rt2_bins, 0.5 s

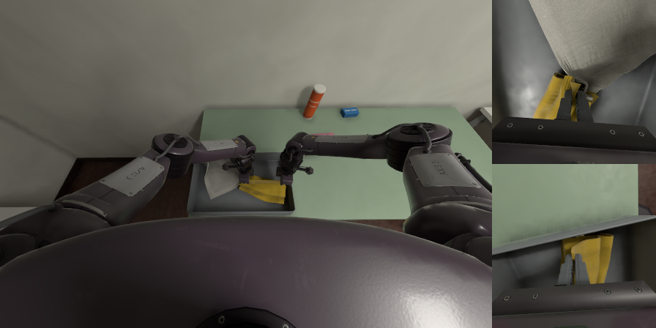R 424 -183 95, -4 -3 -100, -99 12 3, 4. L 450 7 44, -7 0 -100, 100 -5 -7, 8. Base. Head 0 62. Camera 122 -2 852, 47 0 -89, 0 -100 0

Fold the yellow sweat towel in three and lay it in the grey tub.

0 122 129 132 127 126 128 241 121 128 145 125 124 124 241 128 128 128 128 128
